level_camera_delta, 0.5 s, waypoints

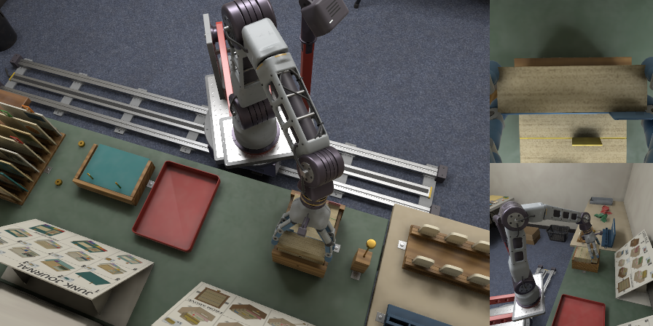R 54 1046 296, -14 90 -40, -94 1 33, 119, tips 19 -67 148, 18 68 148, -18 68 148, -18 -67 148. Base. Camera 1197, -8 89 45, 100 9 0

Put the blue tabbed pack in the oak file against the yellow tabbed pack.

R499547499500500500485t500510502i500485503m500486503r500516503 B500500500
